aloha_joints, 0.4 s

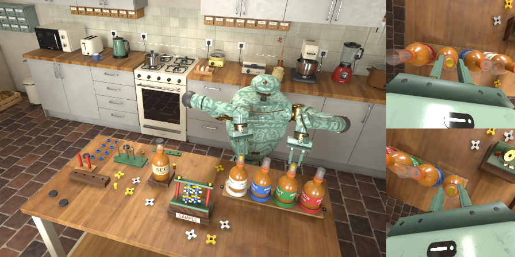R joints -29 133 67 119 132 -87 -106, 491 -180 280, 37 11 -92, 32 -95 2, 32. L joints 120 26 -81 95 -126 110 13, 566 65 279, 36 -14 -92, -37 -93 -1, 32. Torso joints 225. Base. Camera 1543 -463 1106, -84 2 -54, 1 100 2
[2.090, 0.446, -1.408, 1.658, -2.203, 1.916, 0.229, 0.29, -0.500, 2.322, 1.161, 2.073, 2.296, -1.513, -1.851, 0.29, 0.225, 0.000, 0.000, 0.000]

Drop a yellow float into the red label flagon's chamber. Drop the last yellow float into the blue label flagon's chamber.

[2.101, 0.443, -1.406, 1.646, -2.196, 1.924, 0.218, 0.29, -0.490, 2.326, 1.163, 2.060, 2.315, -1.523, -1.858, 0.29, 0.225, 0.000, 0.000, 0.000]
